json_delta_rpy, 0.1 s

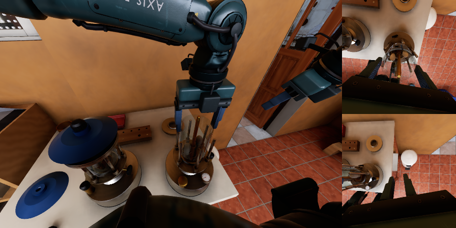R 318 -379 291, 41 11 -90, 26 -96 0, 25. L 307 -137 269, 0 0 -100, -12 -99 0, 89. Base. Camera 112 -20 489, 75 -18 -64, -23 -97 0

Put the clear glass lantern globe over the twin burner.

{"left": {"position": {"x": 0.3, "y": 0.3, "z": -2.2}, "grip": 0.75}}
